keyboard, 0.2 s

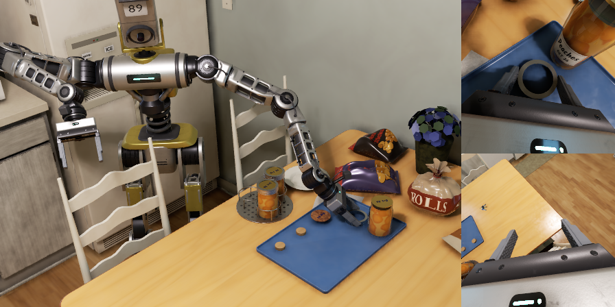R -468 760 1324, 20 71 -68, -96 0 -28, 89. L 366 1122 1490, 70 70 -11, -15 0 -99, 76. Base. Camera 1148, -3 50 87, 100 6 0

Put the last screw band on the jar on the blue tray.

L> x4
